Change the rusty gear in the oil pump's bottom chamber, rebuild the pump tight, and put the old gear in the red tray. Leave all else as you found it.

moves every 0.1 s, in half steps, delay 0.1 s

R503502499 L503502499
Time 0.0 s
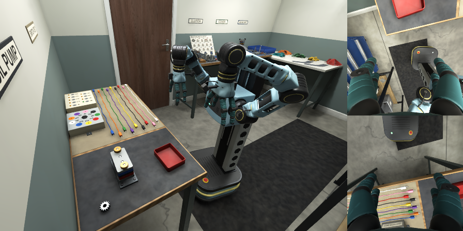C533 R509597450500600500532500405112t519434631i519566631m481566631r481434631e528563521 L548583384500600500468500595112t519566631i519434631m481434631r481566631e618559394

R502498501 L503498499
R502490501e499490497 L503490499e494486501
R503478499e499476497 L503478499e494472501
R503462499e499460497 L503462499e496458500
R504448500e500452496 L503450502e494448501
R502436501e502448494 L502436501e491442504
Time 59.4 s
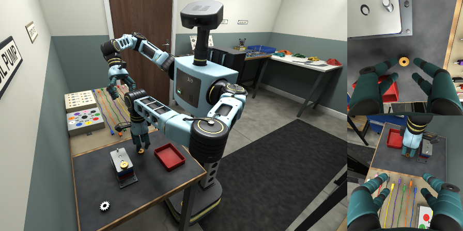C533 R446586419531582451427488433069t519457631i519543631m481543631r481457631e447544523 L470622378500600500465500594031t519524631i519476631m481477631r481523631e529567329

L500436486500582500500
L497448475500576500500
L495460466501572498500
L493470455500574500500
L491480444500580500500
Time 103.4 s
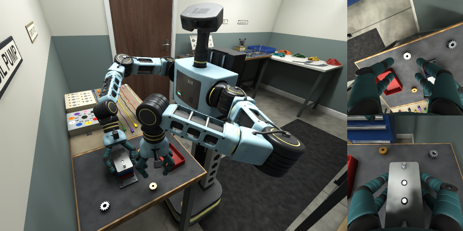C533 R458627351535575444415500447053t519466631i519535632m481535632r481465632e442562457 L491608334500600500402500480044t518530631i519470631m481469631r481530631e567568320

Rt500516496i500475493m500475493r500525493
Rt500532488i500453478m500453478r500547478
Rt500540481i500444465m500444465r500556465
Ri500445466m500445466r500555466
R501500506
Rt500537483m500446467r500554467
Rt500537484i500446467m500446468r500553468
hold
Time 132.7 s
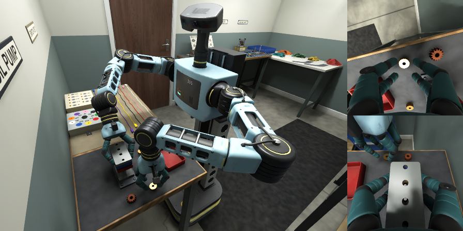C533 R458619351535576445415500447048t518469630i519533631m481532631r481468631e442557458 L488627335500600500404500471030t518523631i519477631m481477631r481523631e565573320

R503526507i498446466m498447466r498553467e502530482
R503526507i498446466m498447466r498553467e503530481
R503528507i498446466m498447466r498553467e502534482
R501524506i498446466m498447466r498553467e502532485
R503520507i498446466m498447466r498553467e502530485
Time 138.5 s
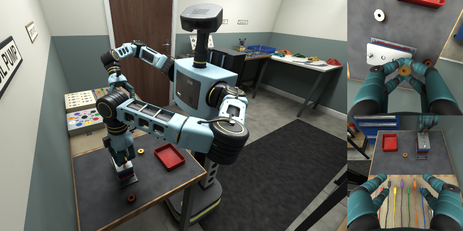C533 R444594419535575444415500447071t519456630i519543631m481543631r481456631e446555526 L462612345500600500571500429000t519504630i519493630m481493630r481504630e538565325

hold
hold
hold
L504508500500480500500
L506514502500464500500
L506520502500464500500
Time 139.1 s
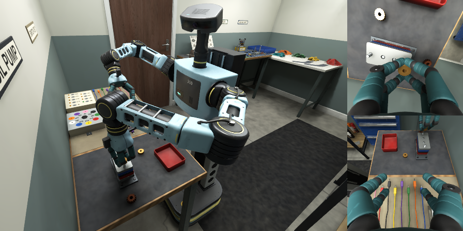C533 R444594419535575444415500447071t519456630i519543631m481543631r481456631e446555526 L462613344500600500576500435000t519504630i519493630m481493630r481504630e538565325

L504520500
L504520500
L504518500
hold
L503508502
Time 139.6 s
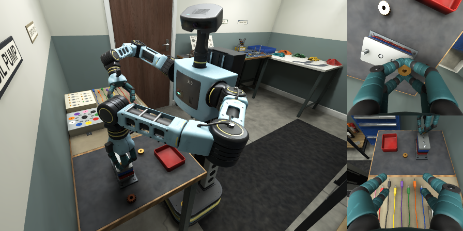C533 R444594419535575444415500447071t519456630i519543631m481543631r481456631e446555526 L462617344500600500582500443000t519504629i519493630m481494630r481504630e539567325

hold
hold
L503502502500516500500
L503502502501538498500
L503502502501578498500
L503502502500614500500
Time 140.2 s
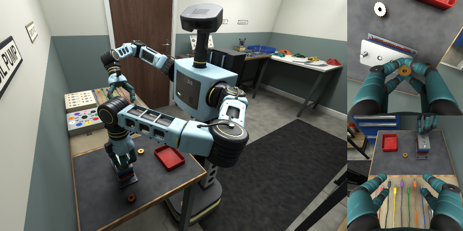C533 R444594419535575444415500447071t519456630i519543631m481543631r481456631e446555526 L462617344500600500571500429000t519504629i519493630m481494630r481504630e538567325

L503502502500640500500
L503502502500652500500
L503502502500658500500
L503502502500660500500e484502506
L505502503500660500500
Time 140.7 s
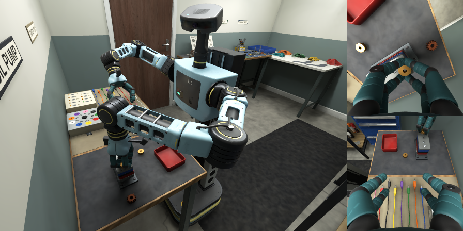C533 R444594419535575444415500447071t519456630i519543631m481543631r481456631e446555526 L462617344500600500467500406000t519504629i519493630m481494630r481504630e538568325

L505502503500660500500
L505502503500660500500
L506502502500660500500
L506500502500660500500
L504500500500658500500
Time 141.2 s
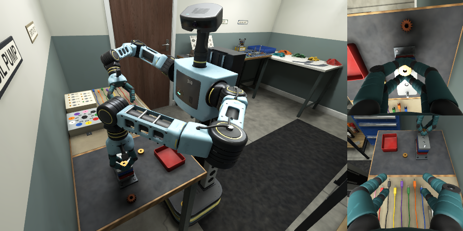C533 R444595419535575444415500447071t519456630i519543631m481543631r481456631e446554526 L462617344500600500401500486000t519504629i519493630m481494630r481505631e538568325

L504500500500658500500
R504500500 L504500500499658502500e484502506
L504500500499660502500
L504500500499660502500
L504500500500660500500
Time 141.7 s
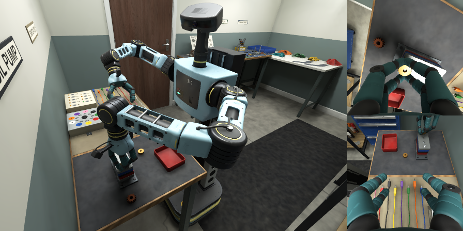C533 R444594419535575444415500447071t519456630i519543631m481543631r481456631e446554526 L462617344500600500433500575000t519504629i519493630m481494630r481504631e538569325

L504500500500660500500
L504500500500660500500
L504500500500660500500
L504500500500658500500
L503500502500658500500e484502506
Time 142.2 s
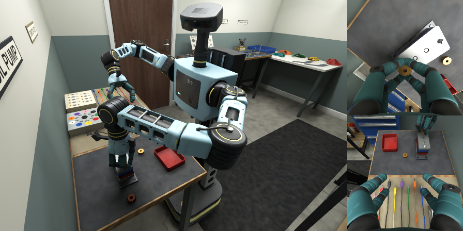C533 R444594419535575444415500447071t519456630i519543631m481543631r481456631e446554526 L462617344500600500536500593000t519504629i519493630m481494630r481504631e538569325

L502500501500660500500
L502500501500660500500
L502500501500660500500
L502500501500652500500
L503500502500610500500
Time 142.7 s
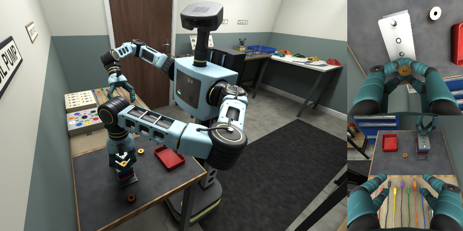C533 R444594419535575444415500447071t519456630i519543631m481543631r481456631e446554526 L462617344500600500599500512000t519504629i519493630m481494630r481505631e538570325

L503500502500564500500
hold
hold
hold
hold
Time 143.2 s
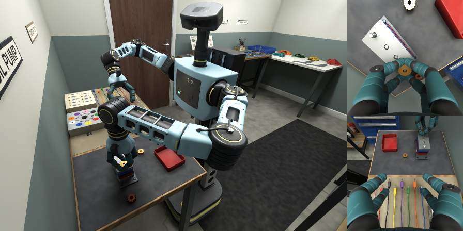C533 R444594419535575444415500447071t519456630i519543631m481543631r481456631e446554526 L462617344500600500599500484000t519504629i519493630m481494630r481504631e538570325

L503500502500494500500m500521488
L503500502500482500500t500492496i500515492m500515492r500484491
L503500502500440500500t500503500i500503498m500502498r500498498
L503500502500398500500t499510501i500493500m500493500r500509500
L503500502500364500500t499509501i500492501m500492500r500510500e483496508
